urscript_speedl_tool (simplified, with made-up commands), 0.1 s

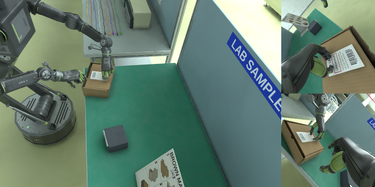R -273 933 829, 35 93 12, 80 -36 48, 46, tips 15 5 125, 15 88 126, 6 44 75, -10 40 66, -22 40 59. L -144 1025 989, 1 100 -2, -11 2 99, 27, tips 16 -28 123, 23 -71 125, 6 -69 124, -10 -41 64, -21 -39 59. Base. Camera 1117, 7 77 64, 100 -10 0

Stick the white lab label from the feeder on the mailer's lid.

right: speedl(in_tool([-0.099, -0.056, -0.033, 0.35, 0.19, -0.30]), a=5)
right: rq_move(124)
right: set_thumb([0.000, 0.000, 0.000])
right: set_index([0.000, 0.000, 0.000])
right: set_middle([0.000, 0.000, 0.000])
right: set_ring([0.000, 0.000, 0.000])
right: set_little([0.000, 0.000, 0.000])
left: speedl(in_tool([0.000, 0.000, 0.000, 0.00, 0.00, 0.00]), a=5)
left: rq_move(169)
left: set_thumb([0.000, 0.000, 0.000])
left: set_index([0.000, 0.000, 0.000])
left: set_middle([0.000, 0.000, 0.000])
left: set_ring([0.000, 0.000, 0.000])
left: set_little([0.000, 0.000, 0.000])
set_base([0.000, 0.000, 0.00])
